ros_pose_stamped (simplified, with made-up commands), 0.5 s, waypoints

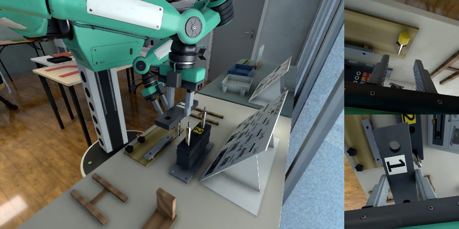R 600 -86 224, 1 -7 -100, 98 18 0, 45. L 400 40 86, 45 13 -88, -27 96 0, 43. Base. Camera 875 -399 462, -59 61 -53, 72 70 1
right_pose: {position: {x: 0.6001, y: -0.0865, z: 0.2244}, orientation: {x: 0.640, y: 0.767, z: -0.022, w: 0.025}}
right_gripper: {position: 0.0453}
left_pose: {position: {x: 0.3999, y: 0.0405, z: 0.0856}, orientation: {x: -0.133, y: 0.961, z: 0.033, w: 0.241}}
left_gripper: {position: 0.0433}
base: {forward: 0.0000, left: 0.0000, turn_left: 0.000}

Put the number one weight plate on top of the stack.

right_pose: {position: {x: 0.6239, y: -0.0241, z: 0.2283}, orientation: {x: 0.638, y: 0.769, z: -0.021, w: 0.029}}
right_gripper: {position: 0.0323}
left_pose: {position: {x: 0.3970, y: 0.0412, z: 0.0845}, orientation: {x: -0.130, y: 0.961, z: 0.032, w: 0.242}}
base: {forward: 0.0005, left: -0.0007, turn_left: 0.000}
